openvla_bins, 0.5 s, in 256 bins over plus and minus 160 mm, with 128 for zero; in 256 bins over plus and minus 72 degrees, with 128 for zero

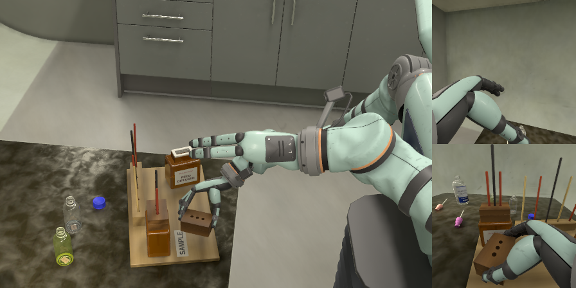R -42 175 1472, -23 97 -11, -95 -20 22, 62, tips 13 2 105, 19 78 107, 5 76 105. L 12 4 892, -61 6 79, 79 -1 61, 81, tips 13 10 103, 18 -89 104, 3 -89 105. Camera 1843, 3 -80 -60

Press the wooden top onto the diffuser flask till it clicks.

114 56 163 130 102 109 149 128 128 128 128 128 128 128 128 128 128 127 129 128 128 128 255 128 128 128 128 128 128 128 128 128
